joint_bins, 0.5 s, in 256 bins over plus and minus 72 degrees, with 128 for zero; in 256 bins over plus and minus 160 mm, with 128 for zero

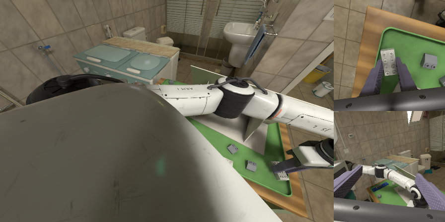R joints 55 51 -11 88 -40 88 -24, 435 -206 448, -3 100 -7, 94 1 -34, 128. L joints 80 -11 -85 44 -102 88 -68, 534 -73 31, 0 0 -100, -83 55 0, 31. Torso joints 394. Base. Head 59 50. Camera 110 66 498, 33 55 -77, 86 -52 0

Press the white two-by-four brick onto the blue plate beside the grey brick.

128 128 128 128 128 128 128 255 132 138 130 150 130 134 147 0 128 128 128 128 128 128
